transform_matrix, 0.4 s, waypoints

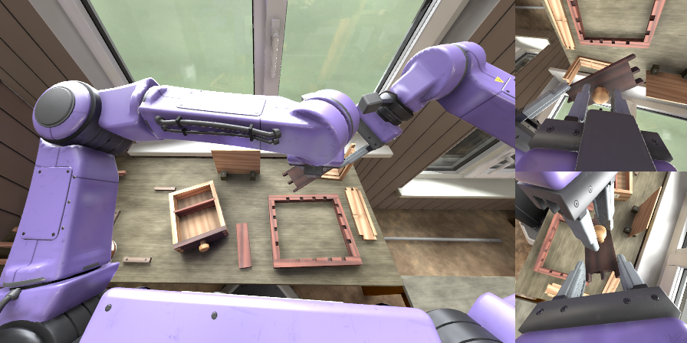R 429 -171 276, -2 47 -88, 80 54 27, 57. L 401 -116 264, 45 -25 -85, 18 97 -19, 41. Base. Head 3 53. Camera 125 4 584, 61 3 -79, 6 -100 0
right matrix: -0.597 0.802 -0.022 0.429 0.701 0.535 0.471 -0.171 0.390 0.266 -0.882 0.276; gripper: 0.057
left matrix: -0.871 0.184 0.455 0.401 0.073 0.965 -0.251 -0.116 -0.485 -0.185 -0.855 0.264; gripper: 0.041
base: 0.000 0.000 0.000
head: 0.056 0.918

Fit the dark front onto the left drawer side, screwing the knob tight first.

right matrix: -0.585 0.811 -0.013 0.433 0.721 0.528 0.449 -0.170 0.371 0.253 -0.894 0.274; gripper: 0.047
left matrix: -0.872 0.184 0.455 0.390 0.073 0.965 -0.250 -0.086 -0.485 -0.185 -0.855 0.294
